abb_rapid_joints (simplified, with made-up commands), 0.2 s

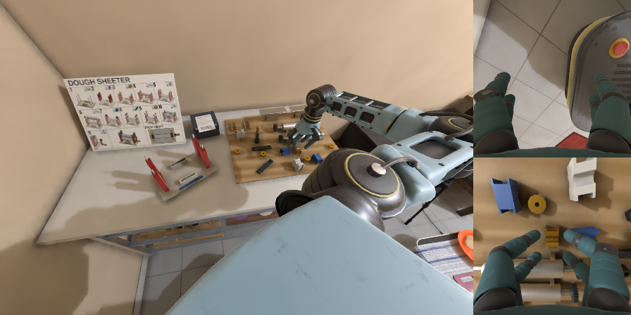R joints 95 119 -105 107 -96 80 113, 252 -577 857, 0 0 -100, 56 83 0, 31, tips 19 -23 131, 19 24 131, -19 24 131, -19 -24 131. L joints -13 22 -45 42 -163 18 -57, 92 290 374, 0 0 -100, 0 -100 0, 112, tips 19 66 131, 19 -66 131, -19 -66 131, -19 66 131. Torso joints 662. Base. Head -44 52. Camera 104 -54 1356, 45 -43 -78, -70 -72 0
T_ROB_R: MoveAbsJ [95.0,118.8,-105.5,106.8,-95.8,79.7,112.6], v10, fine, tool0;
T_ROB_R: g_MoveTo 31.1;
T_ROB_R: Set_thumb [18.9,-23.4,131.4];
T_ROB_R: Set_index [18.6,23.9,130.9];
T_ROB_R: Set_middle [-18.6,24.3,130.9];
T_ROB_R: Set_ring [-18.6,-24.0,131.0];
T_ROB_L: MoveAbsJ [-13.2,22.0,-45.4,42.2,-162.6,18.3,-57.4], v10, fine, tool0;
T_ROB_L: g_MoveTo 111.7;
T_ROB_L: Set_thumb [18.6,66.1,131.0];
T_ROB_L: Set_index [18.6,-66.1,131.0];
T_ROB_L: Set_middle [-18.6,-66.1,131.0];
T_ROB_L: Set_ring [-18.6,66.1,131.0];
Set_torso [661.7];
Set_base [0.0,0.0,0.0];
Set_head [-44.3,51.5];

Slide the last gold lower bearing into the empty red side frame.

T_ROB_R: MoveAbsJ [94.4,117.5,-108.2,105.1,-95.7,76.9,111.9], v60, fine, tool0;
T_ROB_R: g_MoveTo 31.0;
T_ROB_R: Set_index [18.6,23.4,130.9];
T_ROB_R: Set_middle [-18.6,23.9,130.8];
T_ROB_R: Set_ring [-18.6,-24.1,131.0];
Set_base [-0.1,0.1,0.0];
